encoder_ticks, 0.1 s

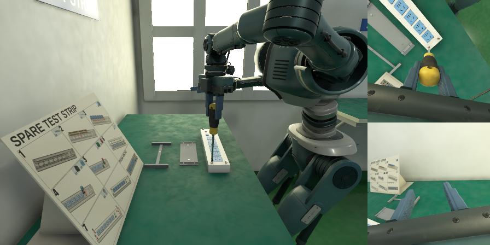R joints -51 55 28 136 -47 3 -77, 397 -295 205, 90 44 -6, 44 -90 -2, 58. L joints 114 44 -107 124 -76 81 -70, 361 152 202, 1 1 -100, -57 82 0, 32. Torso joints 388. Base. Camera 453 887 402, 0 -96 -30, -100 0 0
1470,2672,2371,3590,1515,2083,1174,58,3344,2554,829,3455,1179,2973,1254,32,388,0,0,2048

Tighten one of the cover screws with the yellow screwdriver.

1468,2674,2374,3591,1516,2082,1175,58,3327,2564,849,3458,1175,2982,918,0,387,0,0,2048
